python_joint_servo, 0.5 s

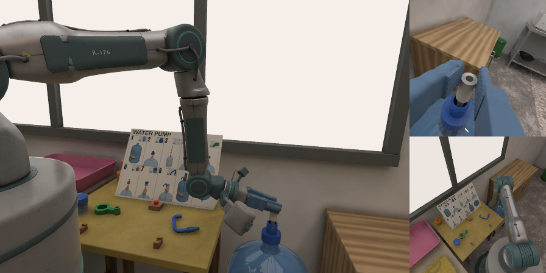R joints 26 73 101 -138 68 -6, 554 -432 107, 37 -88 -30, -92 -40 3, 22. Torso joints 328. Base. Camera -159 -501 465, 90 39 -21, 41 -91 3
arm.servo_j([0.462, 1.280, 1.758, -2.412, 1.188, -0.098])
arm.gripper.move(0.022)
torso.move(0.328)
base.move(0.000, 0.000, 0.000)

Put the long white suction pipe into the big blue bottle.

arm.servo_j([0.460, 1.291, 1.749, -2.410, 1.190, -0.096])
arm.gripper.move(0.000)
